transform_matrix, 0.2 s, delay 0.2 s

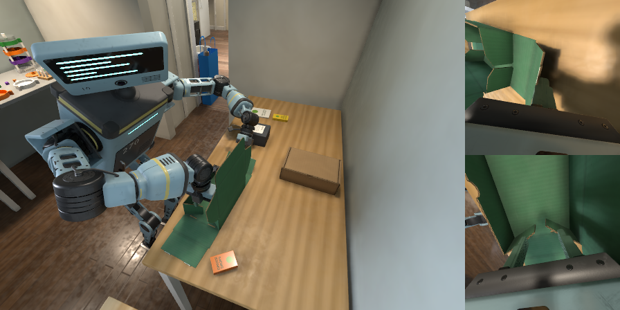R 512 -118 81, 1 0 -100, 100 5 1, 60. L 498 241 26, 2 -64 -77, 1 77 -64, 0. Base. Camera 812 -508 780, -32 67 -67, 90 43 1
right matrix: -0.046 0.999 0.013 0.512 0.999 0.046 0.003 -0.118 0.002 0.013 -1.000 0.081; gripper: 0.060
left matrix: -1.000 0.006 0.018 0.498 -0.006 0.772 -0.636 0.241 -0.018 -0.636 -0.772 0.026; gripper: 0.000
base: 0.000 0.000 0.000

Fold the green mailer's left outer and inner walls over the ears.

right matrix: -0.051 0.999 -0.001 0.511 0.999 0.051 0.010 -0.117 0.010 -0.001 -1.000 0.072; gripper: 0.059
left matrix: -1.000 0.006 0.012 0.499 -0.003 0.777 -0.629 0.214 -0.013 -0.629 -0.777 0.062; gripper: 0.020
